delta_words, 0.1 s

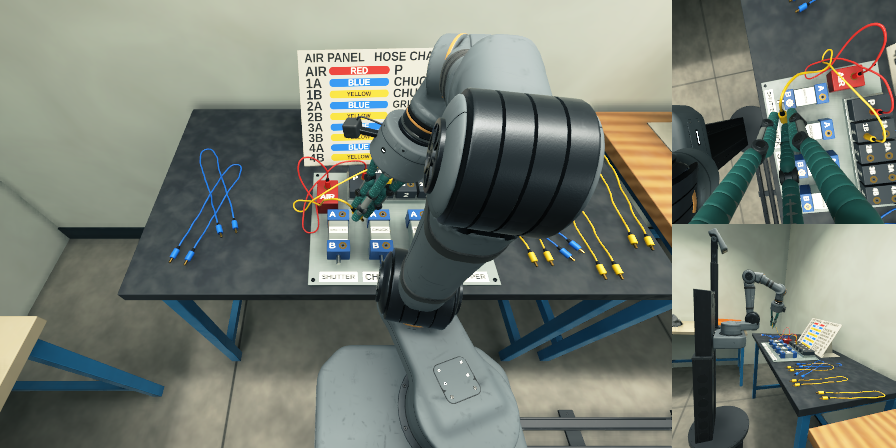R 48 495 379, -36 93 -2, -49 -18 85, 16. Base. Head 0 55. Camera 689, 0 82 57, 100 0 0

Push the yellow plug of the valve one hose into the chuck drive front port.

R right 33 up 1 away 5 tipnear 1 ccw 16 tipleft 7 close 16
